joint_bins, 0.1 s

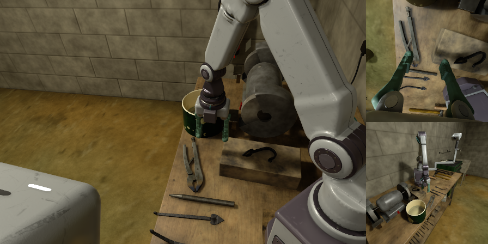R joints -4 37 121 -2 21 -126, 366 21 142, 2 -1 -100, -75 -66 0, 61. Camera -63 363 698, 64 -37 -68, -55 -83 -6

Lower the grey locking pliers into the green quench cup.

122 141 113 129 131 119 172
